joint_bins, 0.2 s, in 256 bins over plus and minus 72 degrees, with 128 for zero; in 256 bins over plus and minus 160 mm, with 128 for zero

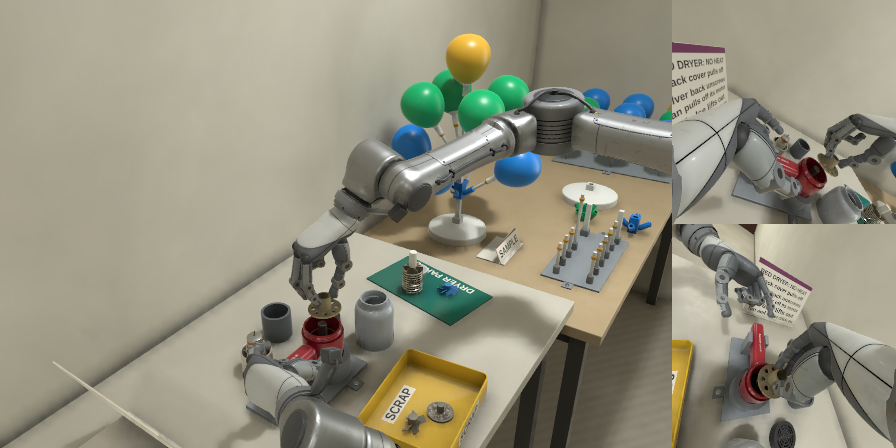R joints 83 37 -78 94 78 -48 19, 692 50 161, 0 0 -100, 50 86 0, 16, tips 16 34 134, 26 66 135, 6 67 135, -11 45 63. L joints 17 52 -33 119 16 -28 115, 645 186 151, 32 -88 -34, -94 -34 0, 54, tips 11 -3 134, 16 -99 135, 7 -47 80, -11 -44 71. Torso joints 690. Base. Camera 157 702 735, 54 -70 -46, -80 -59 -4

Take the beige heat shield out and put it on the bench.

126 135 130 128 134 127 119 3 127 128 128 128 128 128 128 128 128 128 129 126 128 128 128 128 128 128 128 132 128 128 128 128 128 128 128 128 128 128 128 128 128 128 128 128
